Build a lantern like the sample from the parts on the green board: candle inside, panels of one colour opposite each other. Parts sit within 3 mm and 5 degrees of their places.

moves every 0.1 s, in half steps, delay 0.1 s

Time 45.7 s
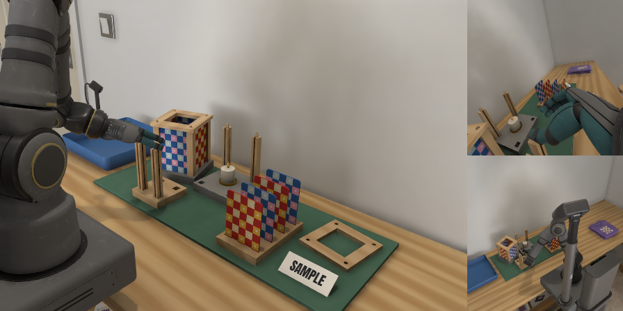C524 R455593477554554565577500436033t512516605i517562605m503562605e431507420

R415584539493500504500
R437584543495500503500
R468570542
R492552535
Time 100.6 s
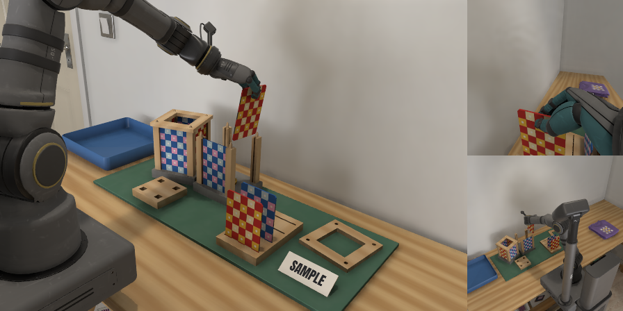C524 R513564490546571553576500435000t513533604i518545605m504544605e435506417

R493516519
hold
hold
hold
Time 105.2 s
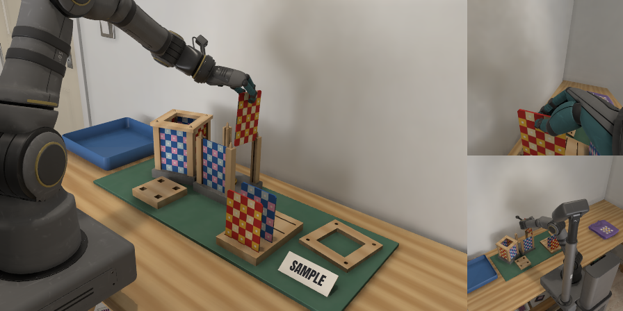C524 R512570495550572548579486440000t513533604i518545605m504544605e435509423

R510500511
R510508511
R507514504
R499512496
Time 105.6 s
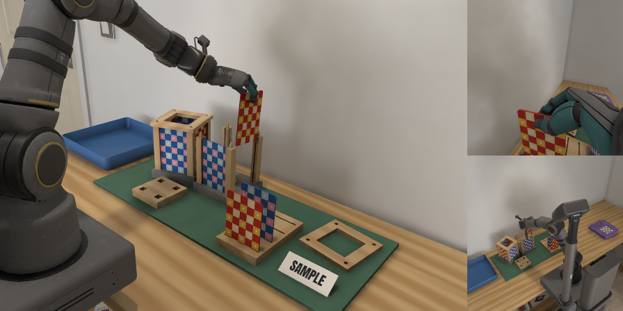C524 R513571496550572548578486439000t513533604i518545605m504544605e436509424

R495508488
R492504490500502498500
R491502494500508500500
R492500498500512500500
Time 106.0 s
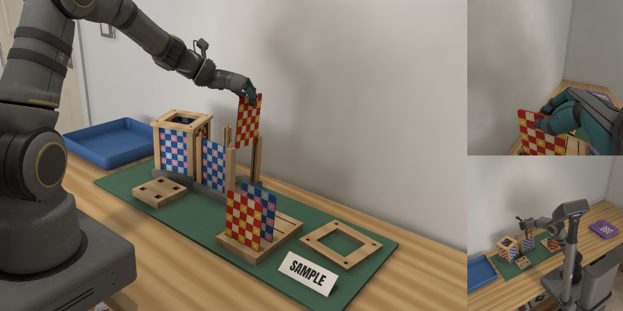C524 R512572495551572548578486439000t513533604i518545605m504544605e436509424

R494500501500514500500
R496500501500514500500
R498502501500512500500
R502506500500504500500
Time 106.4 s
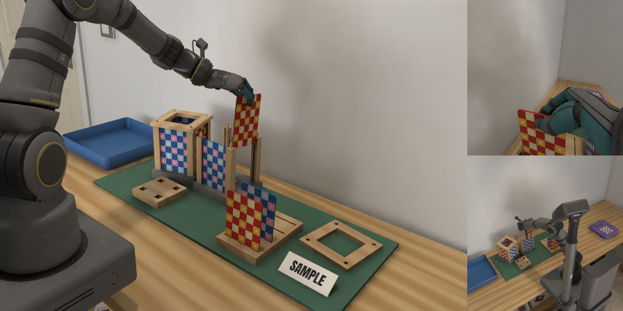C524 R511572495554572544573486433000t513533604i518545605m504544605e436510426

R505512497500494500500
R502518492505492495500
R495522486510494492500
R489524485513498489500
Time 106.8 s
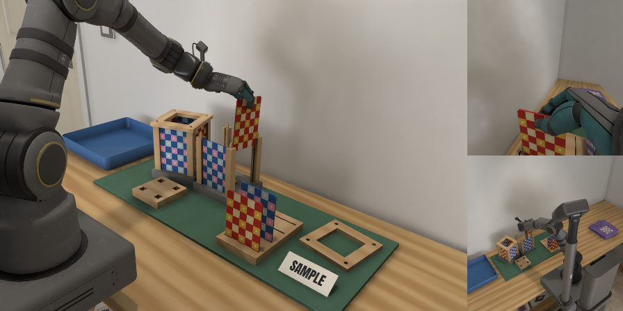C524 R511574495554570546574486434000t513533604i518545605m504544605e436511426

R489522487513498489500e483498502
R492516490
hold
hold
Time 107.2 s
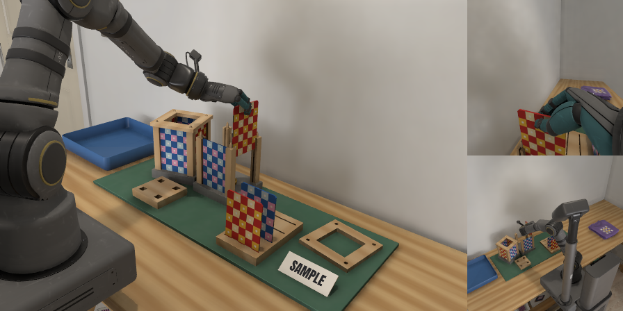C524 R510577493557564551574486434000t513533604i518545605m504544605e434510426

hold
hold
R502500500
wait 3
R500516498
R500534498502500500500
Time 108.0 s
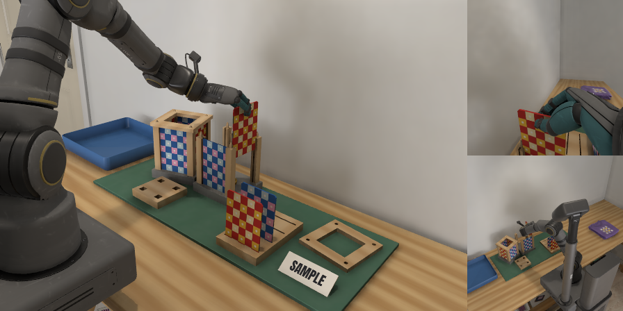C524 R510578493558564551574486434000t513533604i518545605m504544605e433510427

R500552498
R500562500
R500568500
R500570498
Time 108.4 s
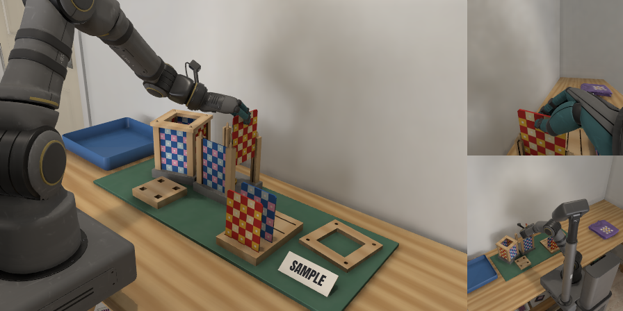C524 R510584493558564551574486434000t513533604i518545605m504544605e434512430

R500570498
R502566499
R502556499
R502544499
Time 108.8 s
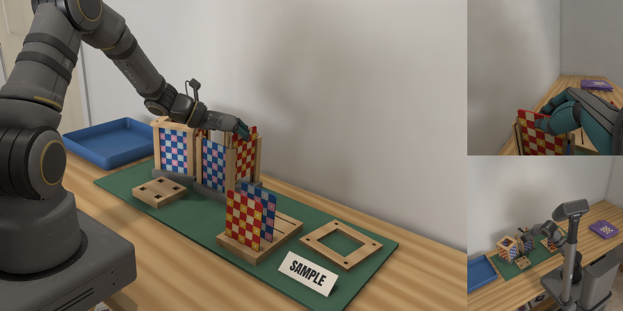C524 R509595493558564551574486434000t513533604i518545605m504544605e435517435

R500532498
R500524498
R500514500
hold
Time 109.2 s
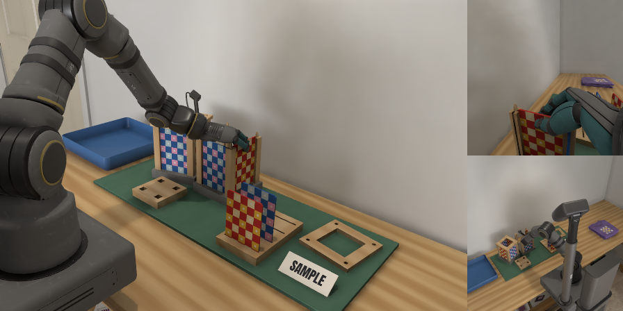C524 R509601493557564551574486434000t513533604i518545605m504544605e435520438

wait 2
Rt500506498i500497499m500498499
R502498499t500502500i500499500m500499500
Rt500499500i500501500m500501500
Rt500499500i500501500m500501500
Rt500498500i500502500m500502500
Rt500497500i500503500m500503500
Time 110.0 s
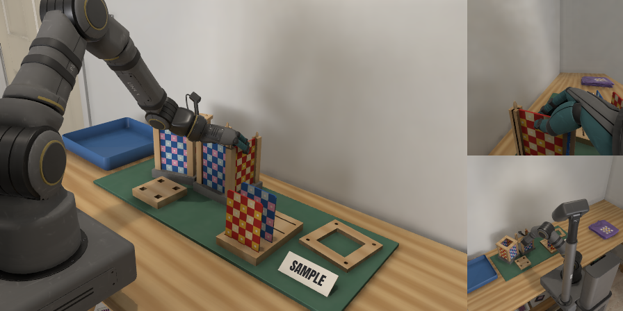C524 R509602493557564551574486434002t513532605i518546606m504545606e435520439

Rt500494500i500506500m500507500
Rt500494500i500507500m500508500
Rt500495500
R499490496
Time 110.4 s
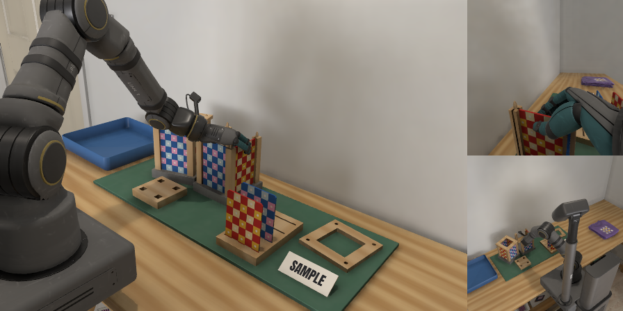C524 R510602493557564551574486434012t513527605i518551606m504551606e435520439

R493474488
R491462486500506502500
R496464491499520506500
R506474501498534510500
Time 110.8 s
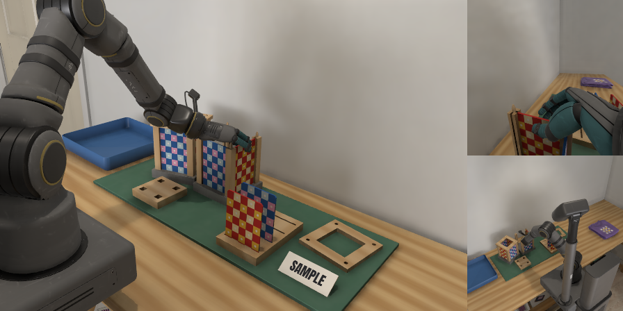C524 R509599492558564551574486434017t513525605i518554606m503554606e435518437

R514482511495544513500
R517488516494548515500
R517492516494550515500
R515494514496550516500
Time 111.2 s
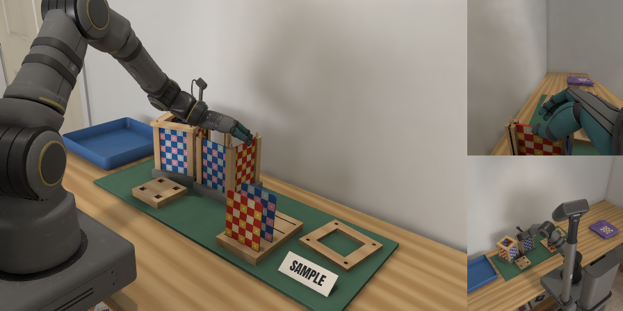C524 R510595492563568537559489420017t513524605i518554606m504554606e437521439

R514496511496550516500
R513494507496550516500
R514490503496550516500
R516480492498550516500
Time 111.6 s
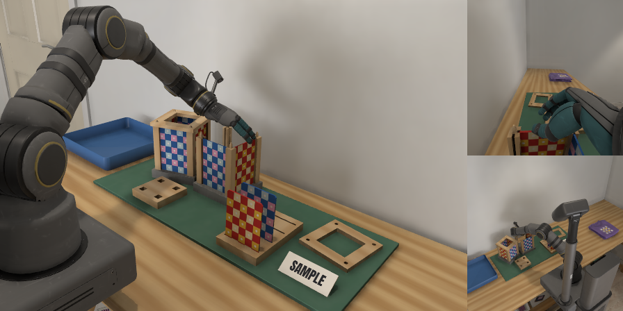C524 R512595494565574518536491407017t513524605i518554606m504554606e442530445

R519464472501548515500
R521444447501548513500
R516428422504546511500
R512424406504546511500
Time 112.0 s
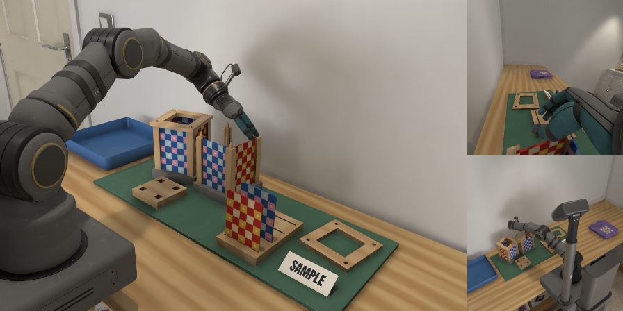C524 R515590490561579500511492401017t513524605i518554606m504554606e448538447

R503434400504546511500
R497450399504548511500
R491472399504550511500
R485496400504550509500e508464467
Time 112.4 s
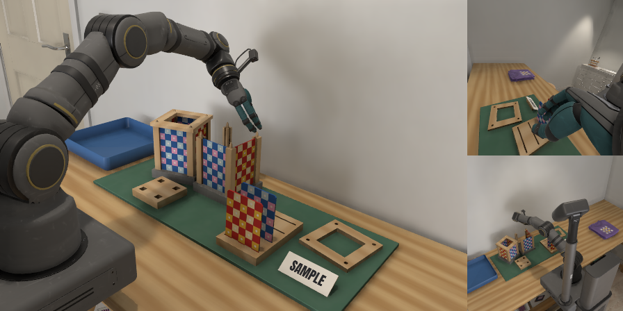C524 R516580475555583488486494401017t513524605i518554606m504554606e451530441

R476524400503552507500e503466468
R468550400503552505500e501468469
R460572400503552503500e504474472
R457586404503550503500e506482475
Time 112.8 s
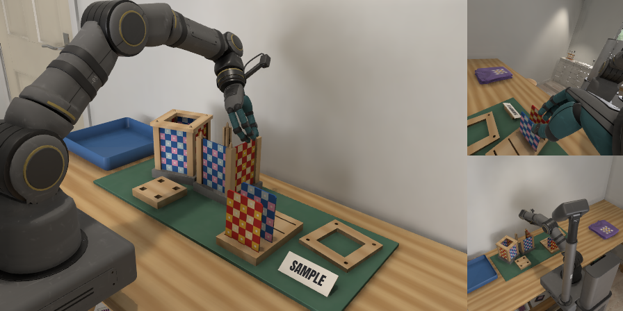C524 R512582459547585476460496408017t513524605i518554606m504554606e452525436

R461590411503548503500e516490477
R471584423503538503500e528496476
R489572444503526503500e536502478
R500552463e533506481
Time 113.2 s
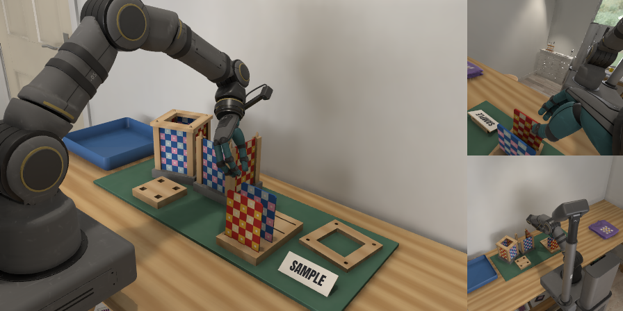C524 R506595445538586466439497421017t513524605i518554606m504554606e454522432

R505532481
R504514491
R503504497500500500500
hold
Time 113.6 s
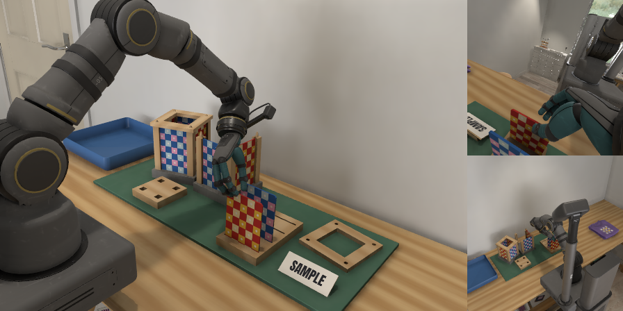C524 R506602440536587465434497425017t513524605i518554606m504554606e458523430

hold
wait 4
R506512493t500506500i500494500m500494500
R511522488
R516530483t500506500i500494500m500494500e522512495
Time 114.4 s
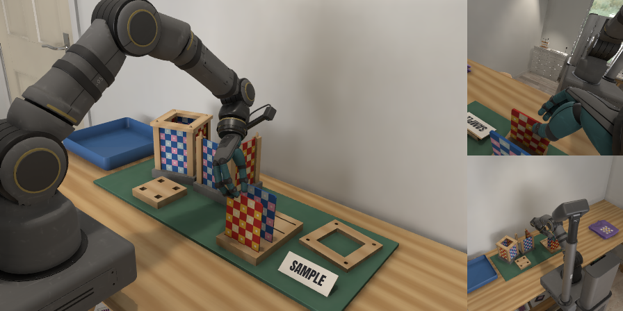C524 R506603439536587465434497425013t513526605i518552606m504552606e458523430

R516530483t500505500i500493500m500494500e525512491
Rt500505500i500493500m500494500
R506512493t500505500i500494499m500494499
Rt500502499m500498499
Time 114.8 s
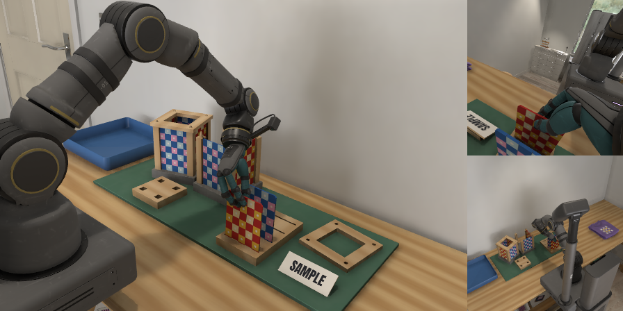C524 R508607437536587465434497425001t513532605i518545606m503545606e462525429

Rt500506497i500496498m500498498
Rt501511496i499494498
Rt501513495i499493497m500497498
Rt501512496
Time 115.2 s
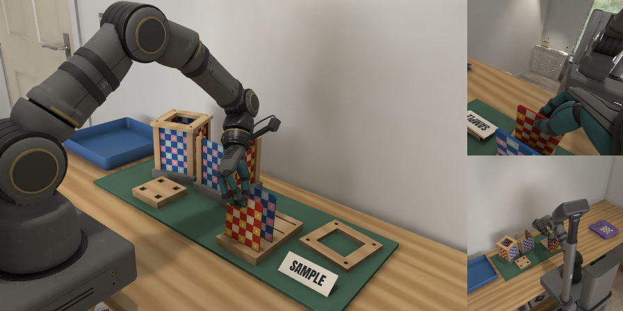C524 R508608437536587465434497425000t513533604i518544606m503544605e462525429

Ri499492497
Rt501510496i499493497
R499500498503500497500t501510497
R497496495505500495500t501509497
R497478495i500494498
R497456495m500498499
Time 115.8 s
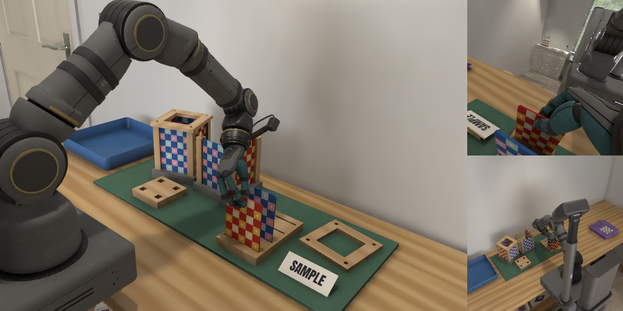C524 R508607437537587466434499425000t513533604i517544605m503544605e461524428

R498434500502496499500
R495422505502492500500
R486416515500478500500
R476416523500466502500
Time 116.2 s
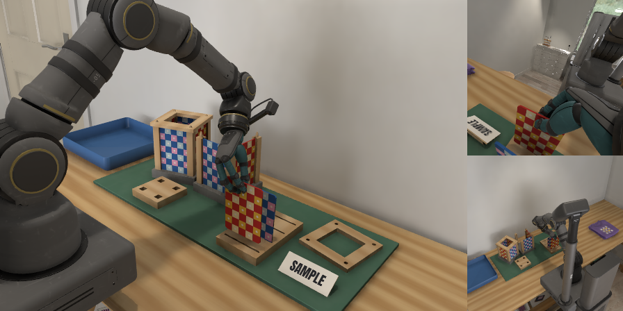C524 R507598437539587469436501423000t513533604i518544606m503545605e458519425

R469416528500456502500
R466414531501452502500
R467416533501450502500
R469420538501448504500
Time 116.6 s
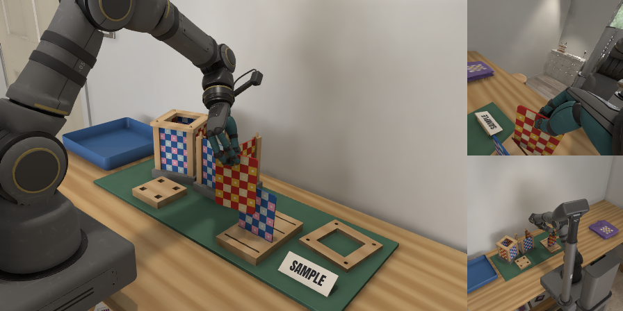C524 R503584442544587479455501411000t513533604i518544606m503545605e450512421

R473424543499448504500
R478428548500448502500
R482432557500450502500
R488436567500450502500
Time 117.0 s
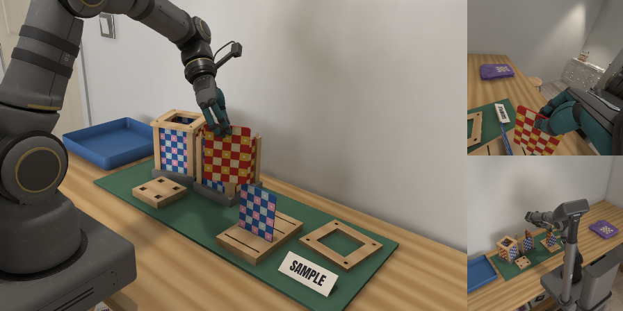C524 R499574448546588490479500402000t513533604i518544606m503545605e443507416

R496440579499450504500
R501444591499448504500
R507452602499448504500
R509458611499448504500
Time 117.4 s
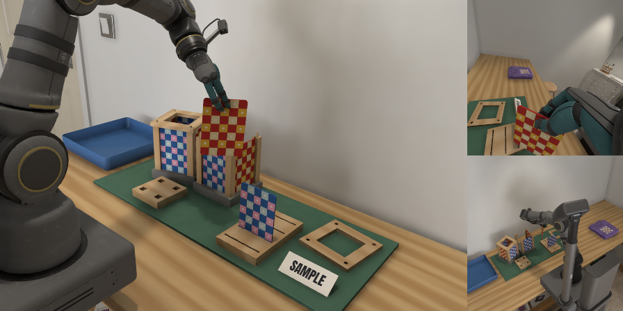C524 R498563462545589504510500400000t513533604i518544606m503545605e440506416

R508468615501448504500
R505476616501448504500
R500484615501448502500
R493492616500448502500
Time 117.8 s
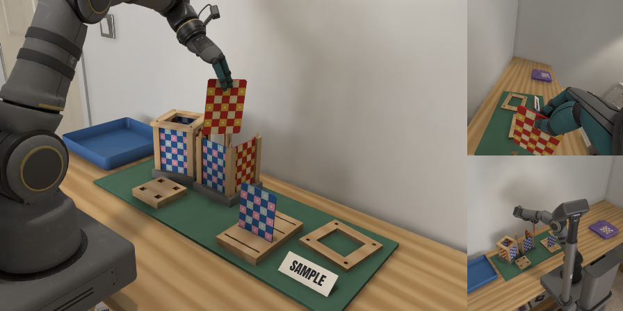C524 R499558480540590516537500407000t513533604i518544606m503545605e442509422

R485502616500448502500
R481512617500448502500
R477520614500450502500
R477524606500454502500
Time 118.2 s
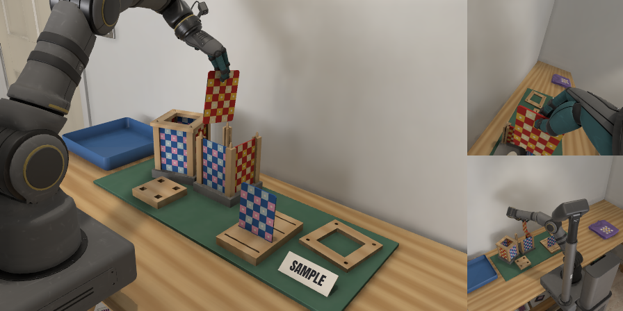C524 R496558499533591525561500421000t513533604i518544606m503545605e443515429

R482532578500466502500
R488536551502478500500
R496530524
hold
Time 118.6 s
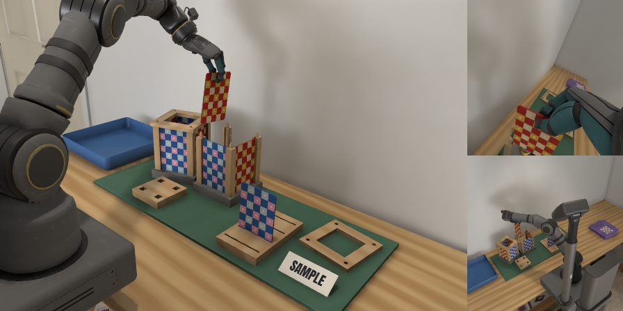C524 R493563511527591530574500433000t513533604i518544606m503545605e444520436

R501506502500498500500
hold
hold
hold
R500500498
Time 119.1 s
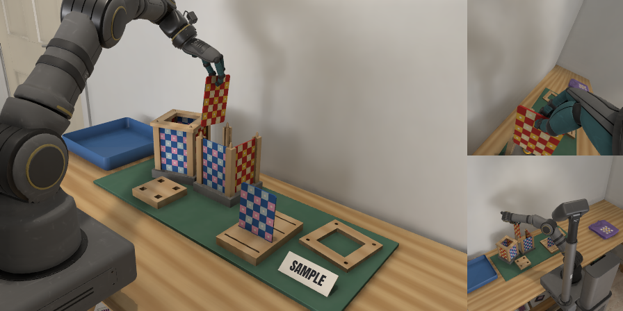C524 R493565512527591531575500434000t513533604i518544606m503545605e444520436

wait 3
R497500497497504495500
R491500496496506493500t500509497m501498500
R485510494496506493500
R485518492
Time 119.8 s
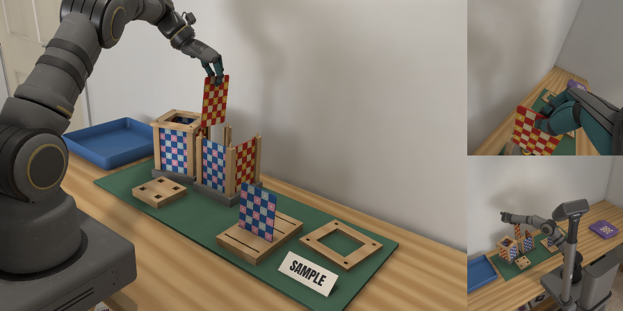C524 R492565512529591529574497433000t513533604i518544606m503545606e443521437

R489526493
R495526497
R503520503
R510512509500502500500
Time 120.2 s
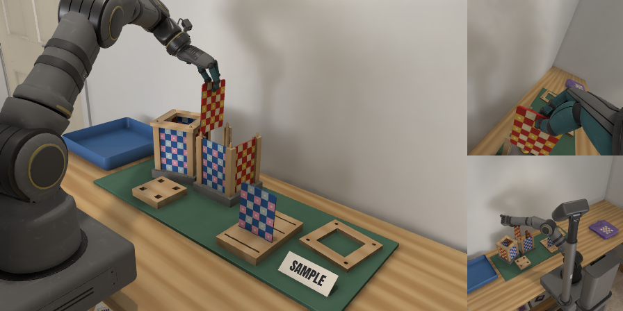C524 R490569511531591528573496432000t512533604i518544606m504545606e443521437

R513504507500506500500
R512502503500508500500
R510498500500510500500
R509498498500512500500
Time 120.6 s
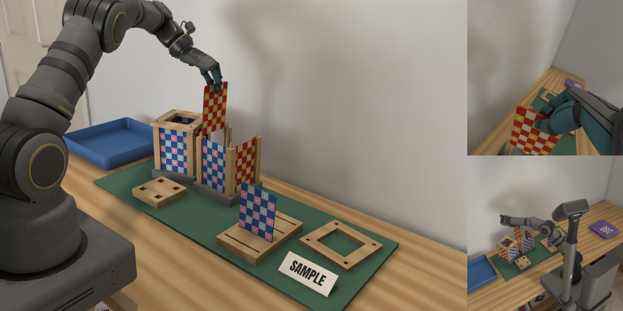C524 R492570512532591527571496430000t512533604i518544606m504545606e443523439

R509500498500512500500
R507500496500510500500
R504500499500502500500
R502498500500496500500t502509497m500497498
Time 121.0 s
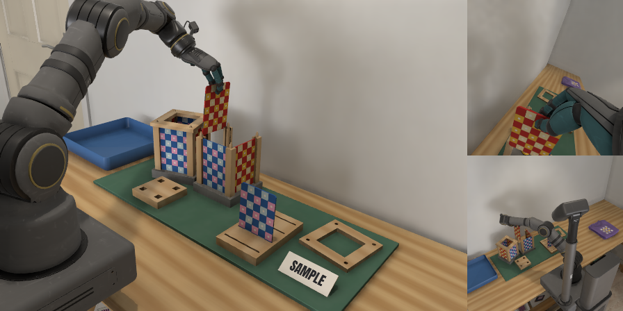C524 R493570512533591525567495426000t512533604i518544606m504545606e444525441

R502498500500494500500
hold
hold
hold
